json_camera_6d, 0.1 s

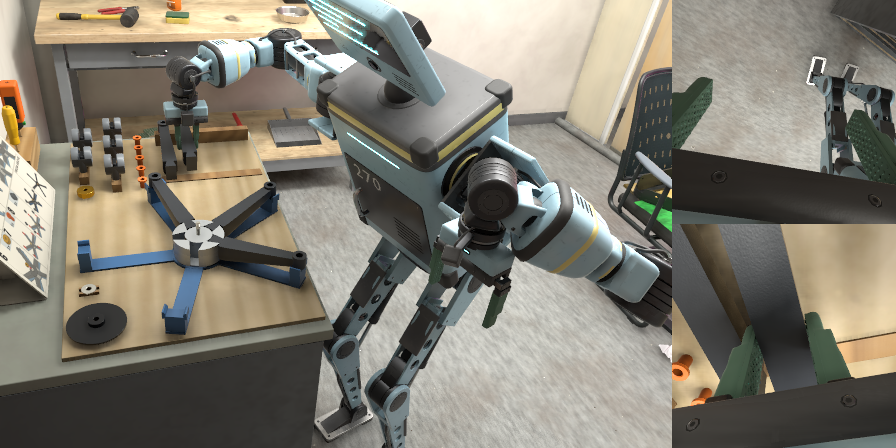R -414 -223 1712, -9 81 58, 94 -11 31, 35. L 203 119 995, -9 81 58, -61 -51 61, 110. Base. Camera 930, 9 -81 -58
{"right": {"position": [-0.414, -0.223, 1.712], "rotation": [-0.314, -0.576, 0.755, 0.945, -0.112, 0.307], "gripper": 0.035}, "left": {"position": [0.203, 0.119, 0.995], "rotation": [-0.790, 0.295, -0.537, -0.605, -0.509, 0.612], "gripper": 0.110}, "base": [0.000, 0.000, 0.000]}

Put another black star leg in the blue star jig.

{"right": {"position": [-0.411, -0.238, 1.672], "rotation": [-0.387, -0.566, 0.728, 0.917, -0.157, 0.365], "gripper": 0.000}, "left": {"position": [0.204, 0.119, 0.994], "rotation": [-0.790, 0.294, -0.538, -0.606, -0.510, 0.611], "gripper": 0.110}, "base": [0.000, 0.000, 0.000]}
